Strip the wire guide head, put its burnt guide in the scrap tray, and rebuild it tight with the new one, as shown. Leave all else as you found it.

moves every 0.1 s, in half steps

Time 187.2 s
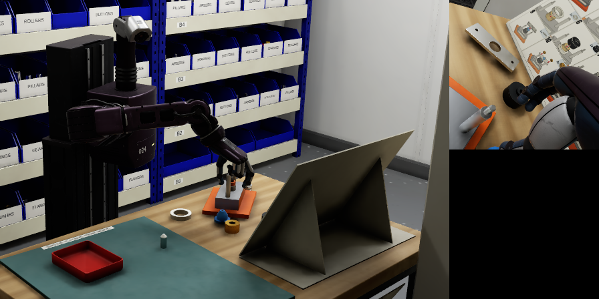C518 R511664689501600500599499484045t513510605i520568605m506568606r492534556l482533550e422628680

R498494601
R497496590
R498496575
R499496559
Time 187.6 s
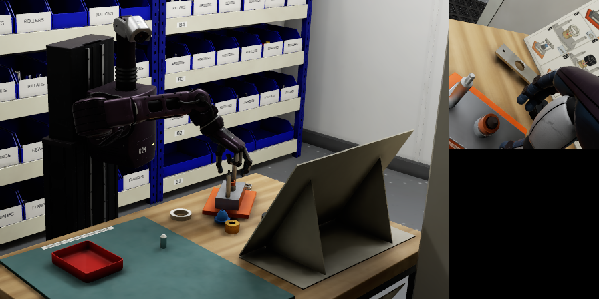C518 R510663706501600500599499484045t513510605i520568605m506568606r492534556l482533550e425624682

R501496536
hold
hold
hold
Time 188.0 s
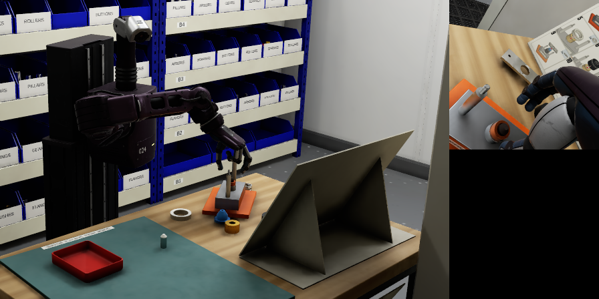C518 R510663709501600500599499484045t513510605i520568605m506568606r492534556l482533550e427623682

R499524502t500505500i500495500m500494500
R499544502e499512496
R499546502t500505500i500495500m500494500
R501530503t500504500i500495500m500494500
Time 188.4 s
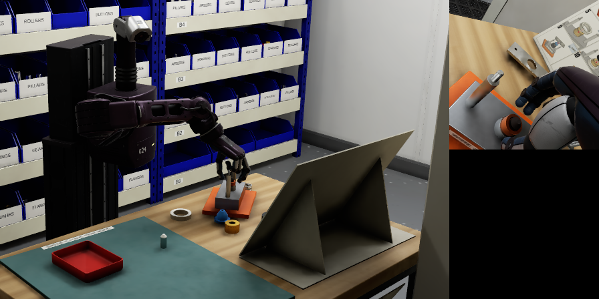C518 R510671709500600500599500484035t513515605i520563605m506562606r492534556l482533550e427625682

R499518502t500504500i500495500m500494500
Rt500504500i500495500m500494500
R499500502t500504500i500496500m500494500
Rt500505500i500496500m500494500
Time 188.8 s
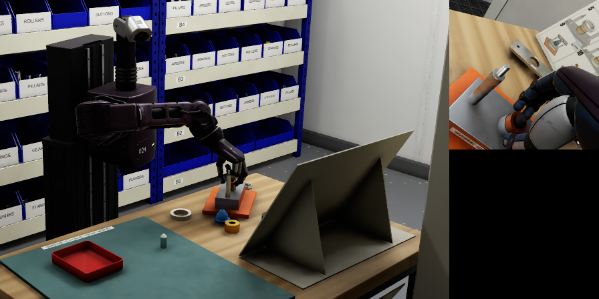C518 R510672709501600500599500484023t513519605i520557605m506554606r492534556l482533550e427626681

Rt499505500i500495500m500494499
Rt499505500m500499499
Rt499500500i500495500
Rt500502499i500499500m500498499
